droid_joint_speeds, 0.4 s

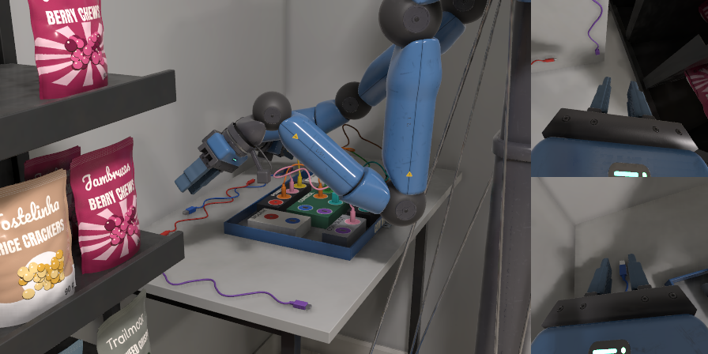R joints -10 39 39 -56 -99 -70, 602 -308 864, -12 -86 -50, -99 14 0, 32. L joints 29 -6 139 0 -84 -34, 450 418 1017, 66 36 -66, -7 90 42, 32. Torso joints 677. Base. Camera -293 1459 1468, 45 -83 -33, -88 -48 -1

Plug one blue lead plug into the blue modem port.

[0.00, -0.01, 0.02, 0.00, -0.01, -0.01, 0.66, 0.00, 0.00, 0.00, 0.00, 0.00, 0.00, 0.66, -0.018, 0.000, 0.000, 0.000]
